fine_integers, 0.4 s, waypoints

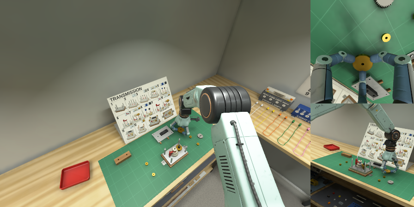R 580 -27 9, 0 0 -100, -78 63 0, 38, tips 0 -26 132, 24 14 132, -23 14 131. Base. Camera 57 201 724, 75 -8 -66, -11 -99 0
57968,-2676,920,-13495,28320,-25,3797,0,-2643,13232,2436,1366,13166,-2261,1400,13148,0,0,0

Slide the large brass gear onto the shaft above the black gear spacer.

55445,-1782,8393,-11483,29207,78,2329,0,-1292,12490,646,364,12062,-653,396,12074,2,7,1
